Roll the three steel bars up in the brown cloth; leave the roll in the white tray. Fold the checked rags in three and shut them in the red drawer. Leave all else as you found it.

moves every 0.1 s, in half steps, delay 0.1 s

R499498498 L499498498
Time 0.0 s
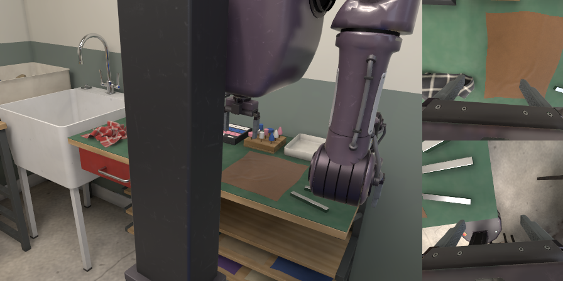C523 R598625453500600500582500442110e555565373 L528614542500600500581500442110e479561466

B502504500
B507514500
B514528500
B520540500
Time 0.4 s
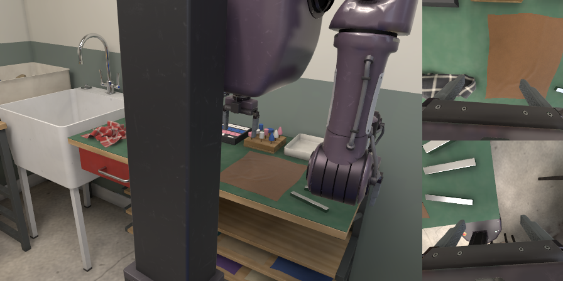C523 R596625457499600500581501442110e551565380 L526613546499600501581501442110e476561472

B524547500
B526550500
B525549500
B521542500
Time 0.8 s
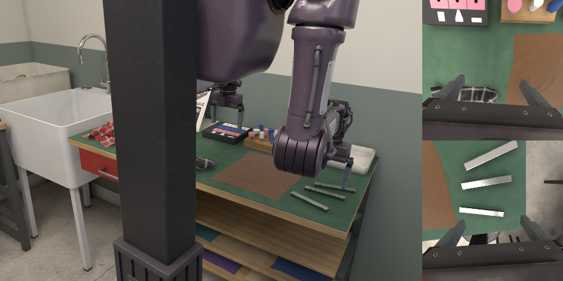C523 R585625479500600499582500442110e543565396 L515614568500600500581500442110e468561488

B516532500
B510519500
hold
hold
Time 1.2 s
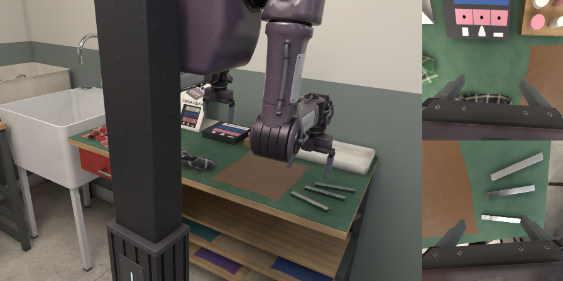C523 R578625491500600499582499442110e535565410 L508614580500600499581499442110e460561502

hold
hold
hold
hold
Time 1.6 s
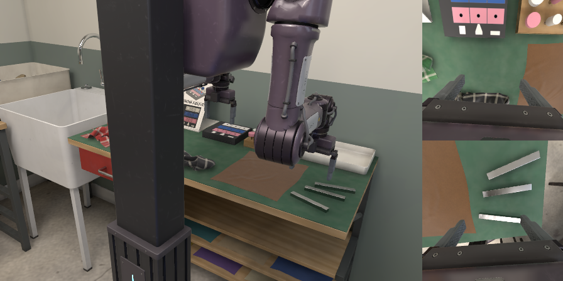C523 R580625489500600500582500442110e536565410 L510614578500600500581500442110e460561502

hold
hold
hold
hold
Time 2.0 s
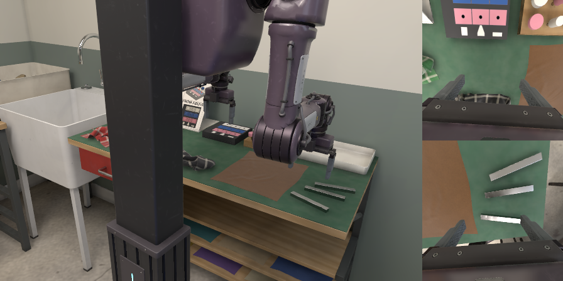C523 R579625490500600500582500442110e535565410 L509614579500600500581500442110e460561502

hold
hold
hold
hold
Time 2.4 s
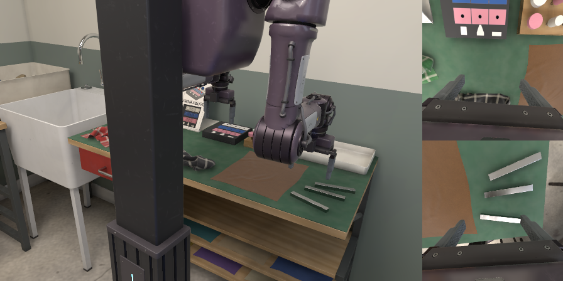C523 R579625489500600500582500442110e535565410 L509614579500600500581500442110e460561502

hold
R502500499500496500500
R504500500500490500495
R508502503500484500500
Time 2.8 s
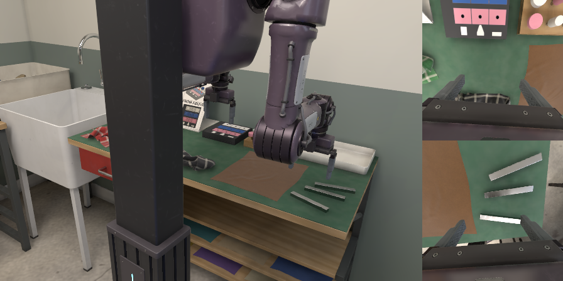C523 R580625490500600500583500444110e536565410 L509614579500600500581500442110e460561502

R511504504500476500490
R513504505500470500500
R516504505500468500485
R517504507502466499500
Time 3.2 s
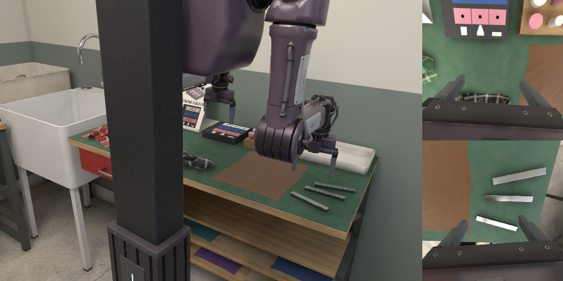C523 R582626491500600499592500461096e537565412 L509614579500600500581500442110e460561502

R516506505502466499495
R516504505500466500500
R516504505500466500495
R517506507500466500500
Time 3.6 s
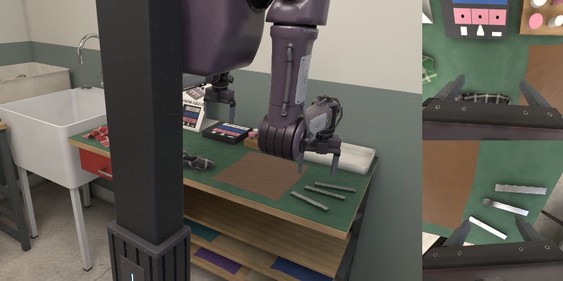C523 R587627493500600500599500490085e539565416 L509614579500600500581500442110e460561502

R519506506500466500495
R516504505500466500500
R516504505500466500495
R518506505500466500500
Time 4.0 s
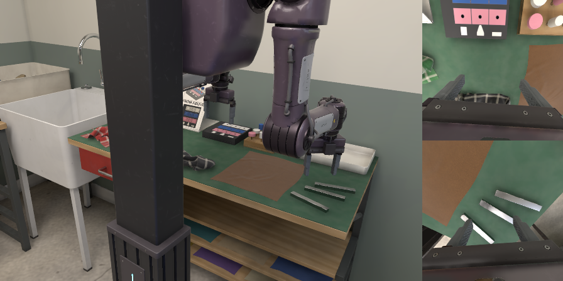C523 R591629495500600499599500517075e542565419 L509614579500600500581500442110e460561502

R519504506502466499495
R516504505502468499500
R516504505500468500495
R516506505500466500500
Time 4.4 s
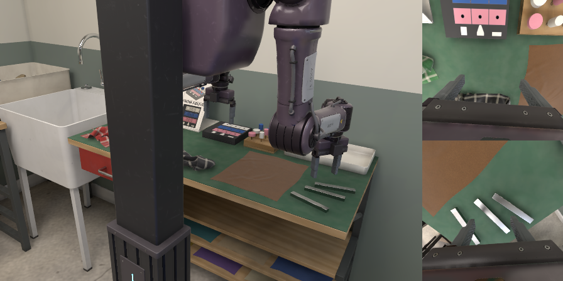C523 R594630496500600500592500538065e545565421 L509614579500600500581500442110e460561502

R517506507500466500495
R516504505500466500500
R517504507502466499495
R516504505502466499500
